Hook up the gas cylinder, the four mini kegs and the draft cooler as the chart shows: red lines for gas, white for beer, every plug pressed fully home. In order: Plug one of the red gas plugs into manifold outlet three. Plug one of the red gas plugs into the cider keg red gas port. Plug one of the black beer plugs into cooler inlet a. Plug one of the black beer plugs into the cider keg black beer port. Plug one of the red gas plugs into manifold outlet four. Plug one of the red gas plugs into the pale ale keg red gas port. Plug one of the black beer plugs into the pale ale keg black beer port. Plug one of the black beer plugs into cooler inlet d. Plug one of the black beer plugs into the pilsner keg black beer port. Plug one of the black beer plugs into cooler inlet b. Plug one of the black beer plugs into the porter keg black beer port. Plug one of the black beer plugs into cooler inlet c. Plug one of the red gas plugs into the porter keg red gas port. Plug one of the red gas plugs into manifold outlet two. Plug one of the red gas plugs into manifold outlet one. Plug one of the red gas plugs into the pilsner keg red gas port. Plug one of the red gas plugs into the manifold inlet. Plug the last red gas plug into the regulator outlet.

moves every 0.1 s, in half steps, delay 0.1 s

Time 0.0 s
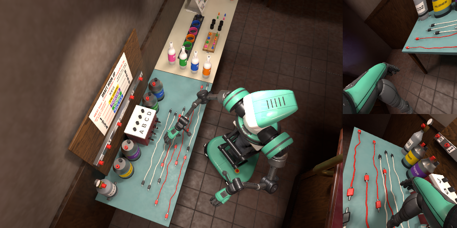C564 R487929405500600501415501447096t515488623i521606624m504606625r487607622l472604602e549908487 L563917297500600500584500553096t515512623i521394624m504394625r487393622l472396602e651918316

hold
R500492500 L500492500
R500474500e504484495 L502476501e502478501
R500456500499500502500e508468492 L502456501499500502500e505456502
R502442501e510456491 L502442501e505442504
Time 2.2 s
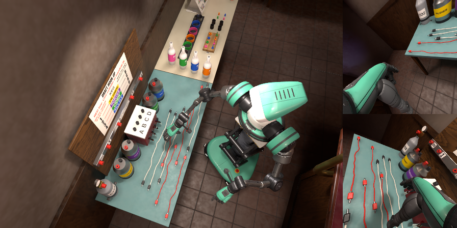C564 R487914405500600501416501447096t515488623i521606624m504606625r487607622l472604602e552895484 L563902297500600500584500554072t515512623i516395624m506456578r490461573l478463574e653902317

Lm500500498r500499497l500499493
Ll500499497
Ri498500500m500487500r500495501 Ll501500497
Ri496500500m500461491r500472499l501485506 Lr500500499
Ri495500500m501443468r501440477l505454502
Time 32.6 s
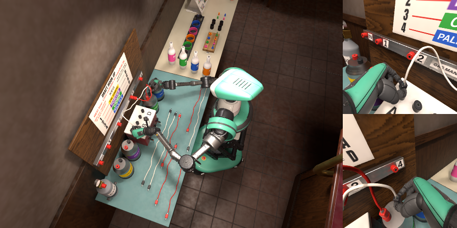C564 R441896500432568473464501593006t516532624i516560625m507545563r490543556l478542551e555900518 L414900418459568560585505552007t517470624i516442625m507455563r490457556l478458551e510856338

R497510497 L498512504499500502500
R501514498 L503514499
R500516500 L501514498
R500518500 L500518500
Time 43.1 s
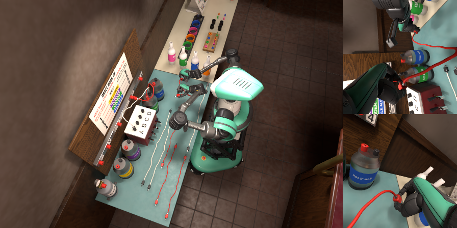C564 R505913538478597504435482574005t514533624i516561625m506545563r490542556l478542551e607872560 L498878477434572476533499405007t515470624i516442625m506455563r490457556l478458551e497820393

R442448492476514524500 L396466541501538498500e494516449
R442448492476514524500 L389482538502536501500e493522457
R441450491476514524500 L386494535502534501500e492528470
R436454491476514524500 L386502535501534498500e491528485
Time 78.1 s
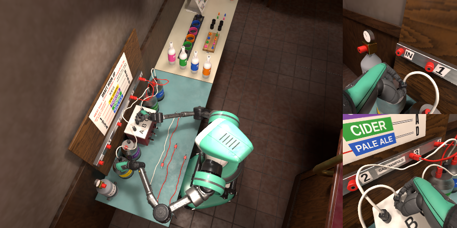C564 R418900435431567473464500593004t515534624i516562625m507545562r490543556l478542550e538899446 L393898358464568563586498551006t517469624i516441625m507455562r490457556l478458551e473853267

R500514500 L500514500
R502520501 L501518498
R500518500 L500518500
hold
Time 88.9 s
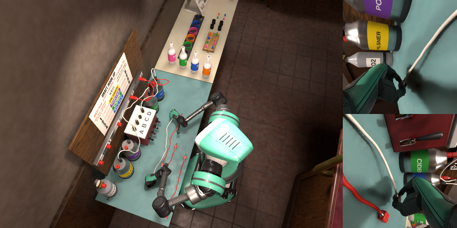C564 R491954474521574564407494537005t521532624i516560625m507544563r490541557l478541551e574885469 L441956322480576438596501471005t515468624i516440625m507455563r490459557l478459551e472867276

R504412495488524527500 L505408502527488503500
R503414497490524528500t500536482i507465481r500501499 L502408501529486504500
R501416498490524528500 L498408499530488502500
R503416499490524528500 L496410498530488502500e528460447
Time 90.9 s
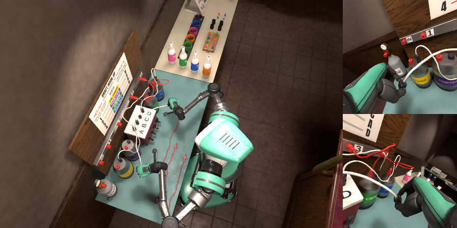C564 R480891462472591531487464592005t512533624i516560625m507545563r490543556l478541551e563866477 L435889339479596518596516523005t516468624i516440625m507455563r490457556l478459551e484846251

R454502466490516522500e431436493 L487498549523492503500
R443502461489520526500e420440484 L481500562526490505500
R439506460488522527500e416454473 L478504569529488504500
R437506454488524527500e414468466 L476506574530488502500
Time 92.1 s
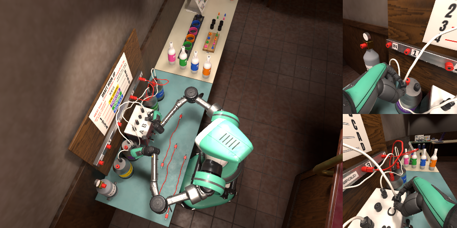C564 R441895442441573533542493591005t516532624i516560625m507545563r490543556l478541551e520852457 L416893378465574558587502550005t516468624i516440625m507455563r490457556l478459551e468854279

R461508500494508513500e484522477 L479512521
R478504501497504507500e492520488 L492506514504500500500
L498502505502500501500
hold
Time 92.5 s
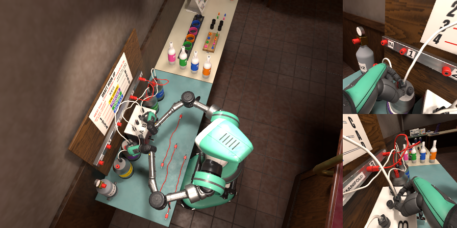C564 R432897442437569535549500587005t516532624i516560625m507545563r490543556l478541551e516856452 L411895384464570562586499551005t516468624i516440625m507455563r490457556l478459551e467856284

hold
hold
hold
hold
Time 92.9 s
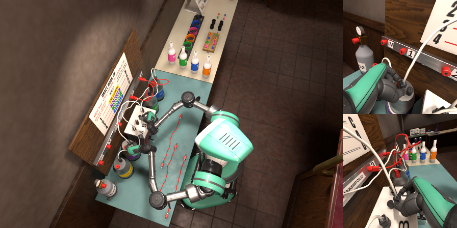C564 R432897442437569535548500588005t516532624i516560625m507545563r490543556l478541551e516856452 L411895384463569562586499551005t516468624i516440625m507455563r490457556l478459551e467856284

hold
hold
hold
hold
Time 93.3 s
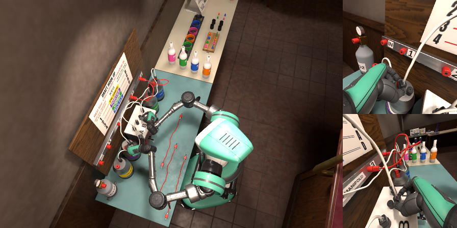C564 R432897442437569535548500588005t516532624i516560625m507545563r490543556l478541551e516856452 L411895384463569562586499551005t516468624i516440625m507455563r490457556l478459551e467856284

hold
hold
hold
hold
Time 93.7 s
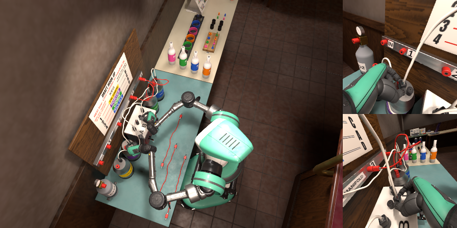C564 R432897442437569535548500588005t516532624i516560625m507545563r490543556l478541551e516856452 L411895384463569562586499551005t516468624i516440625m507455563r490457556l478459551e467856284

hold
hold
hold
hold
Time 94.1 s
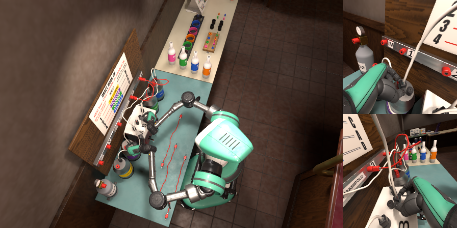C564 R432897442437569535548500588005t516532624i516560625m507545563r490543556l478541551e516856452 L411895384463569562586499551005t516468624i516440625m507455563r490457556l478459551e467856284

hold
hold
hold
hold
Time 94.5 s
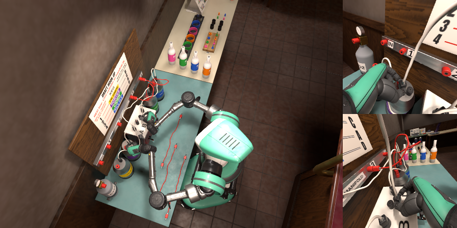C564 R432897442437569535548500588005t516532624i516560625m507545563r490543556l478541551e516856452 L411895384463569562586499551005t516468624i516440625m507455563r490457556l478459551e467856284

R488500508 L492500512
R476502515 L484502526
R464504521499500497500 L478506539502500501500
R463508523 L478508540e494502543
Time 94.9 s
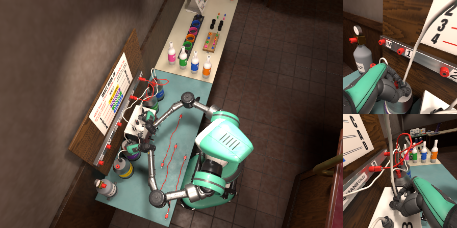C564 R429897444437569535548500588005t516532624i516560625m507545563r490543556l478541551e515857451 L409895387463569562586499551005t516468624i516440625m507455563r490457556l478459551e466857287

R470510519 L481510533e495500535
R479512513 L488510521t504465483
R491512505 L496512509
R497512501 L498510504
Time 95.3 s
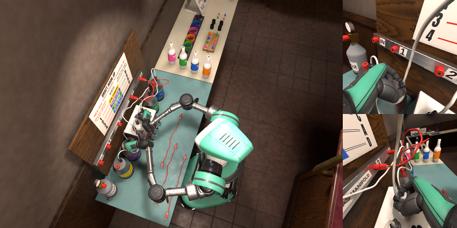C564 R423900447438570534548500588005t517532624i516560625m507545563r490543556l478541551e513857448 L405898393463569563586499551005t516468624i516440625m507455563r490457556l478459551e465857294

R501514498500500500500 L498514499
R500516500 L500516500
R500516500 L502518501
R502516501 L502518501
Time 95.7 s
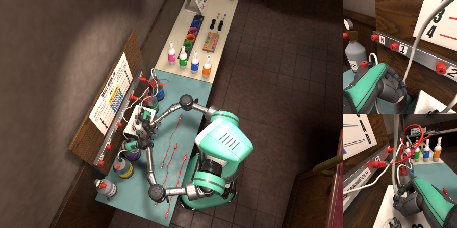C564 R423903447438570535548500587005t517532624i516560625m507545563r490543556l478541551e513859447 L405901393463569563586499552005t516468624i516440625m507455563r490457556l478459551e465859294

R501514498
L500508500
hold
hold
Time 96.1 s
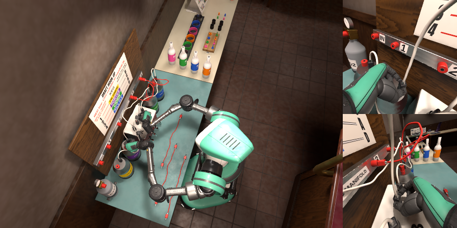C564 R423904447437570535549500587005t517532624i516560625m507545563r490543556l478541551e513860447 L405902393463568563586499552005t516468624i516440625m507455563r490457556l478459551e466860295

hold
hold
hold
hold
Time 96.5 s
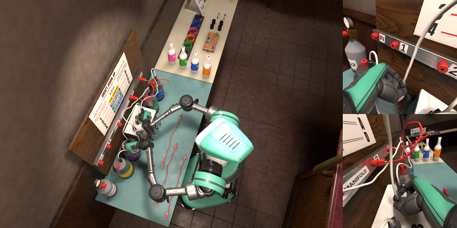C564 R423904447438570535549500587005t517532624i516560625m507545563r490543556l478541551e513860447 L405902393463568563586499552005t516468624i516440625m507455563r490457556l478459551e466860295

L500514500
L500524500
L501530498
L501534498
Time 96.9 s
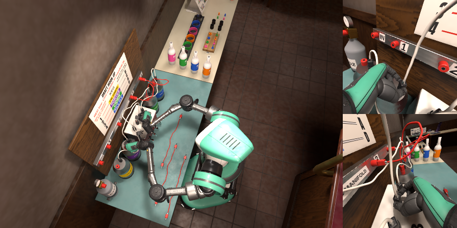C564 R423904447438570535549500587005t517532624i516560625m507545563r490543556l478541551e513860447 L405903393462568563586500552005t517467624i516440625m507455563r490457556l478459551e466861295

R498512499 L500538500t502466484e501506503
R498522499 L500534500499500497500
R497530501
R496538500
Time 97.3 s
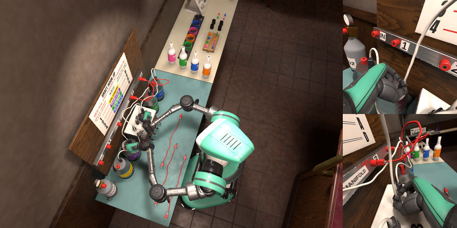C564 R423905447437569535549500587005t519532624i517560625m507545563r490543556l478541551e513860447 L405905393462567564586500552005t519468624i516440625m507455563r490457556l478459551e466861295

R495540502t500537482
R494536504e498506495
R495530502
hold
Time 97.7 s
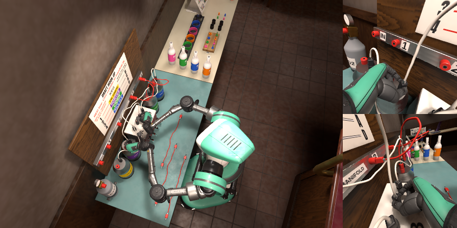C564 R423907447436569535549500587005t522532624i517560625m507545563r490543556l478541551e513861446 L405905393462567564586500552005t519468624i516440625m507455563r490457556l478459551e466861295

hold
hold
hold
hold
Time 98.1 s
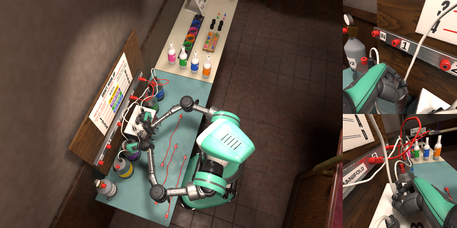C564 R423907447436568536549500587005t522532624i517560625m507545563r490543556l478541551e513861446 L405905393461567564586500552005t519468624i516440625m507455563r490457556l478459551e466861295

hold
hold
hold
hold
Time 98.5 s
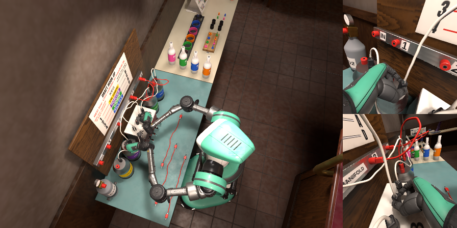C564 R423907447436568536549500587005t522532624i517560625m507545563r490543556l478541551e513861446 L405905393461567564586500552005t519468624i516440625m507455563r490457556l478459551e466861295

hold
hold
hold
hold
R495514502t498525490i503476489 L498516504t500476491i504524490
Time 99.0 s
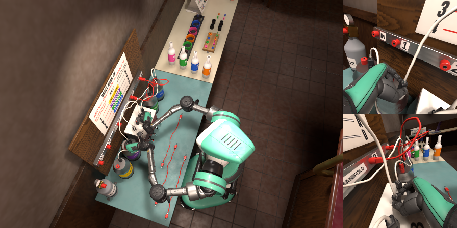C564 R423907447436569536549500587005t522532624i517560625m507545563r490543556l478541551e513861446 L405905393461567564586500552005t519468624i516440625m507455563r490457556l478459551e466861295

R496502500t499506498i500494498 L498502504t500494498i501506498
R496500500t500499500i499500500 L498502504t500501500i501499500
R495500502t500499500i498501500 L499502502t501501500i501499500
Rt501498500i500501500 Lt501501500i500498500
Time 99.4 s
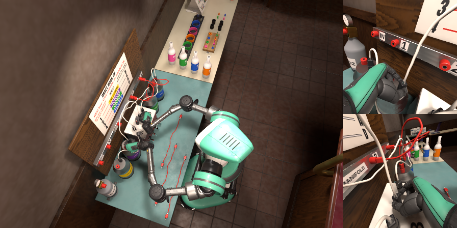C564 R423907447438570535549500587008t521531624i517562626m507545563r490543556l478541551e513861446 L405905393463568563586499551008t519470624i516438625m507455563r490457556l478459551e466861295

R501500498t501498500i500501500 Lt501502500i500498500
R517498490501500498500t499493500i500506499m500499503r500499502l500499502 Lt500507500i500494500m500500502r500501502l500501502
R537496481502498496500t496489500i499513499m500499507r500498506l501497503 Lt498512500i500487500m500500504r500503503l500501504
R559492471504492491500t495488500i499515499m500498507r500499505l500498505e519492530 Lt496512500i499487500m500500506r500501505l500501503
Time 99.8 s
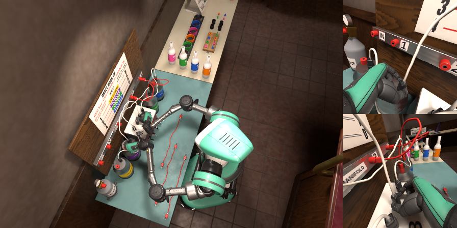C564 R425907446438570535548499588014t522526625i517566625m507544564r490542557l478541552e513861447 L405905393463568563586499551014t519474624i516434625m507455564r490458557l478459552e466861295

R572486466505488485500t495492500i499509500m500499507r500499503l500499503e522486534 Li499492500m500500506r500501503l501501505
R571482468508482477500m500500505r500500502l500500502e521482531 Li499497500m500500506r500500502
R562480473510480472500t498498500r500500502l501500502e519480526 L503498497m500501505r500499504l501501504
R556484481511476470500r500500502e518478523 L510500483r500499504
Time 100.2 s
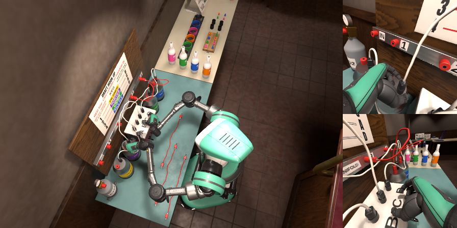C564 R439904439443576532539490592029t516517625i516578625m507543573r490541561l478539556e518858453 L405905393463568563586499551029t516484624i515423625m507455571r490459561l479460557e466861295

R554488487512476468500t499500500m500500501r500500502 L523498464496502500500
R553500499512476468500r500500502l500500502 L540492445487504499500r500500502l500500501
R551514509512478468500r500500502 L551486440479508497500r500501501e507474440
R547526521511478470500r500500502l500500502 L555478446473512497500
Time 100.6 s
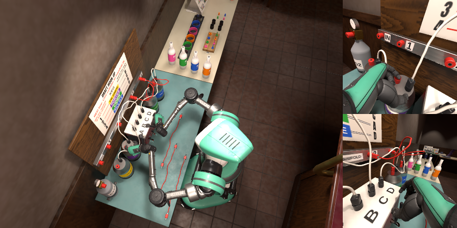C564 R450903438455584530519477595029t515516625i515578625m506543574r490541564l479539558e522855458 L411904385464572560587501550029t515484624i515423625m507456574r490458565l479461559e466860288

R545532527511476470500 L555476461467514496500
R543536530511476470500 L552484471462516496500r500501501
R543536530511476470500 L552498477460516495500m500500501
R542536528511476470500e531490523 L550518481460516495500e498480505
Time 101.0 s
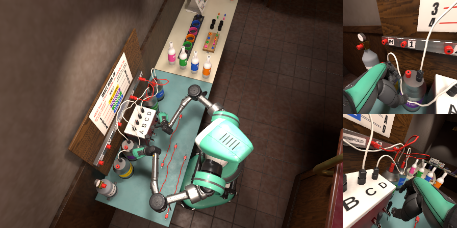C564 R459910443468590530497467594029t515516625i515578625m506543574r490541566l479539559e528853464 L422900377471584545591510540029t515484624i515423625m507456574r490460566l479461560e467854281

R543534526511476470500e529488519 L548532486460516495500
R543534526511478470500 L546544490460516495500
R542536528509478469500 L545548492460516495500
R542534528511476470500 L543550493462516496500
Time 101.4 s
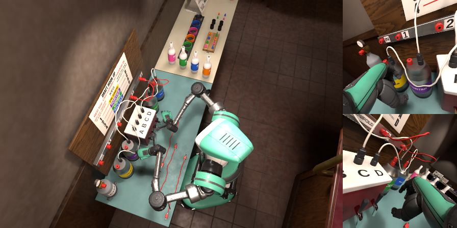C564 R469917448483593533475463589029t515516625i515578625m506543574r490541566l479539559e535852469 L432908373477594524595516526029t515484624i515423625m507456575r490460566l479461560e467851283

R542534528511476470500 L543548493462516496500
R545534527511476470500 L544550494462514496500e493502541
R545536527511476470500 L544550494462514496500e493500545
R544536528511476470500 L543548493462514496500
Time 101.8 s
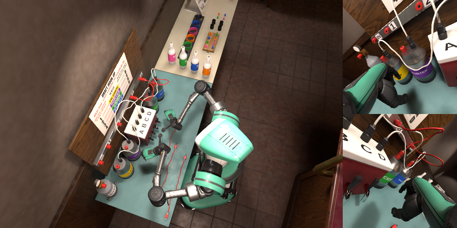C564 R478924454496592539452464580029t515516625i515578625m506543574r490541566l479539559e541851472 L441918371481598501598519510029t515484624i515423625m507456575r490460566l479461560e465853289

R542536528511476470500 L543550493462516496500
R542536528511476470500e536508514 L544550494462516496500
R544538528511476470500e543522512 L545550492462516496500
R545540531511476470500e552532512 L545550492462514496500
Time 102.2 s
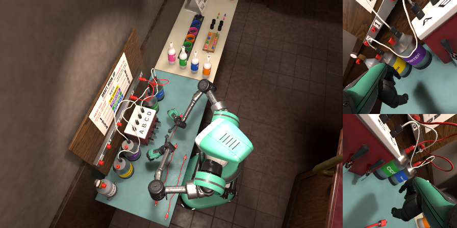C564 R487931460508588546433471568029t515516625i515578625m506543574r490541566l479539559e548851475 L449928368482596477598517494029t515484624i515423625m507456575r490460566l479461560e465854298

R543540532511476470500e552526512 L545552492462514496500
R540540533510476472500e544518509 L547554493462516496500
R536542532510476472500e539518506 L544556494462516496500
R529546528510478472500e528522501 L540560494463516494500
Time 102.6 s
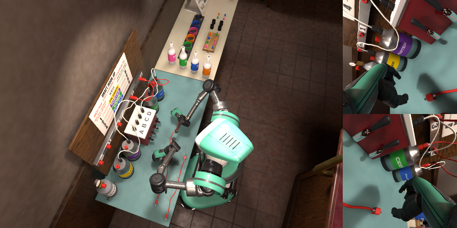C564 R496939467518582555418482554029t515516625i515578625m506543574r490541566l479539559e557856477 L459938366481587455597511480029t515484624i515423625m507456575r490460566l479461560e465859309

R523552523510478472500e516526498 L532564497465514495500
R516554514509482475500 L522564499471512496500
R508554506507484479500 L515560500476510496500
R502540501506488487500 L508544501484508497500
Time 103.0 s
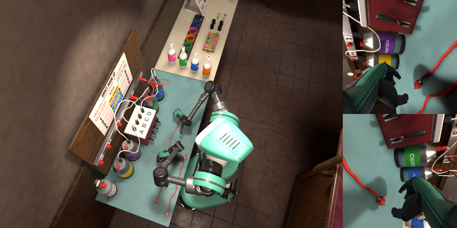C564 R500950472524574563409495541029t515516625i515578625m506543574r490541566l479539559e560861477 L465950364478575438595502469029t515484624i515423625m507456575r490460566l479461560e469866320

R500528500504492491500 L504530502490506498500
L502516501
hold
hold
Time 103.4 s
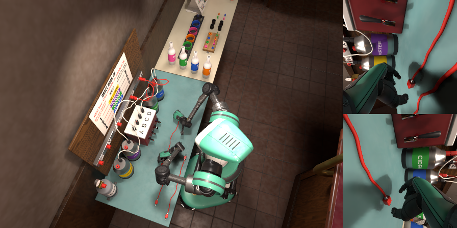C564 R500954472525570566407500536029t515516625i515578625m506543574r490541566l479539559e557864476 L465956364477571434594499466029t515484624i515423625m507456575r490460566l479461560e471870324

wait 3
R499500497
hold
L500498500498500499500
hold
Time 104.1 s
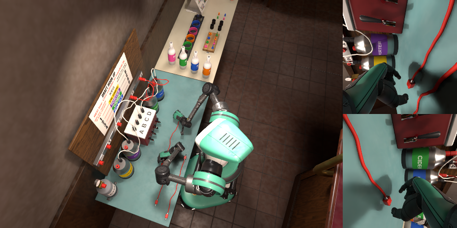C564 R500954472525571566407500536029t515516625i515578625m506543574r490541566l479539559e557864476 L465956364477572434594499466029t515484624i515423625m507456575r490460566l479461560e471870324

hold
hold
R507514499500502500500t500505500i500496500 L498514499500498500500t500495500i500505500
R513530499 L496528498500496500500
R513536499501502498500t500505500i500496500 L497534497500496500500i500505500
